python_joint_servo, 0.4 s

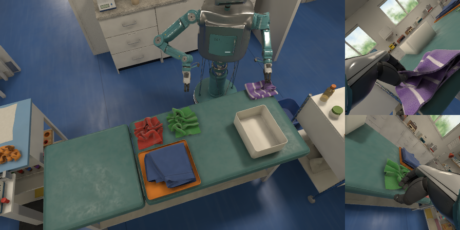R joints 40 53 -57 126 17 -72 64, 464 -211 846, 10 1 -99, 99 6 10, 27, tips 15 26 124, 21 68 125, 4 68 125. L joints -56 9 20 125 28 0 -5, 235 382 772, 47 10 -88, -86 -17 -48, 0, tips 14 -43 122, 20 -56 126, 4 -54 124. Torso joints 290. Base. Camera 1589 16 2253, -52 -17 -84, -21 97 -7
right.servo_j([0.700, 0.934, -1.003, 2.203, 0.299, -1.255, 1.110])
right.gripper.move(0.027)
right.move_thumb(0.015, 0.026, 0.124)
right.move_index(0.021, 0.068, 0.125)
right.move_middle(0.004, 0.068, 0.125)
left.servo_j([-0.973, 0.156, 0.352, 2.189, 0.497, -0.001, -0.083])
left.gripper.move(0.000)
left.move_thumb(0.014, -0.043, 0.122)
left.move_index(0.020, -0.056, 0.126)
left.move_middle(0.004, -0.054, 0.124)
torso.move(0.290)
base.move(0.000, 0.000, 0.000)

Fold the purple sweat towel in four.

left.servo_j([-0.964, 0.106, 0.329, 2.133, 0.482, 0.105, -0.096])
left.move_thumb(0.019, -0.068, 0.110)
left.move_index(0.020, -0.033, 0.115)
left.move_middle(0.005, -0.046, 0.120)
